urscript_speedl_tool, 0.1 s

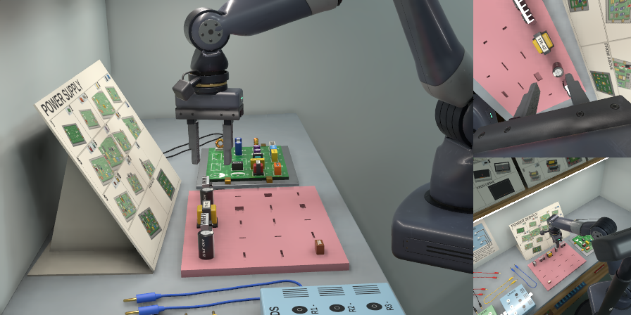R -55 338 1129, 0 100 0, -98 0 18, 47. Camera 453, -1 29 96, 100 3 0

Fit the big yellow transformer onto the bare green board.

speedl(in_tool([0.163, 0.006, 0.095, -0.04, -0.02, -0.59]), a=5)
rq_move(147)
